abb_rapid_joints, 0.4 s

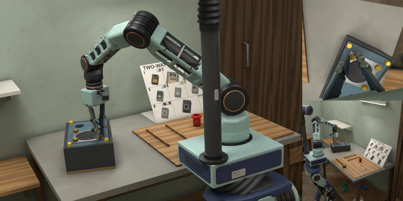R joints -73 45 -51 94 40 61 166, 443 328 141, 0 1 -100, -40 92 1, 21. Torso joints 355. Base. Camera -1165 812 796, 87 -39 -31, -43 -90 -7
MoveAbsJ [-73.2,44.8,-51.3,94.1,39.6,60.6,166.2], vmax, fine, tool0;
g_MoveTo 20.8;
Set_torso [354.7];
Set_base [0.0,0.0,0.0];

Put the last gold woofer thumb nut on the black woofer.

MoveAbsJ [-73.2,44.7,-51.2,94.0,39.4,60.7,165.9], vmax, fine, tool0;
g_MoveTo 35.8;
Set_base [-0.1,-0.1,0.0];
